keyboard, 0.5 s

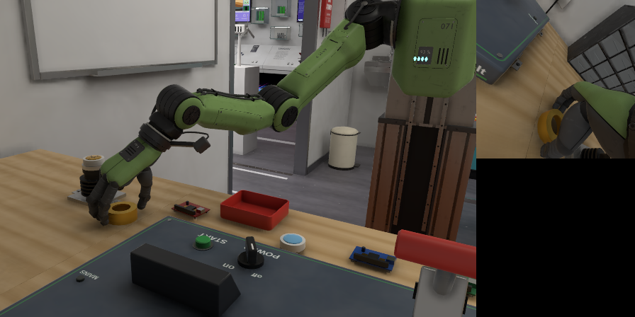R -211 315 677, -22 95 22, -70 0 -72, 66, tips 15 6 124, 24 87 125, 7 87 125, -10 41 63. Camera 1185, 1 30 96, 100 -2 0

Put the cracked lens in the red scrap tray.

> a11 r63 w12 k5 e12 l4 ring 0 0 1
